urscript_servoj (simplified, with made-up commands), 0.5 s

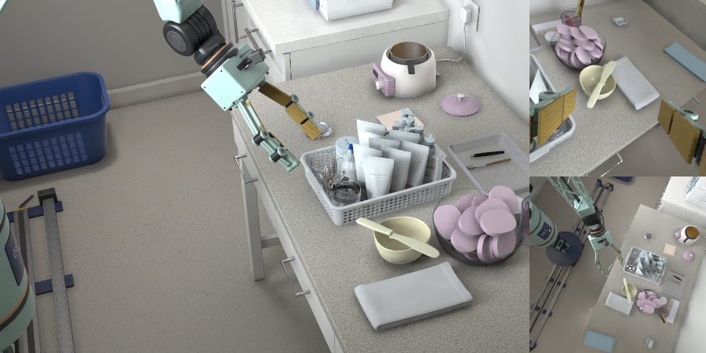R joints -10 38 130 -115 41 -21, 780 -68 1059, 53 -50 -68, -64 -76 7, 121. Torso joints 228. Camera 378 -1449 2098, 18 77 -61, 96 -27 -7
servoj([-0.1770, 0.6629, 2.2626, -2.0090, 0.7076, -0.3580])
rq_move(80)
set_torso([0.228])

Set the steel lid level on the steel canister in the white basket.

servoj([-0.3151, 0.6946, 2.2102, -2.0376, 0.6974, -0.3331])
rq_move(97)
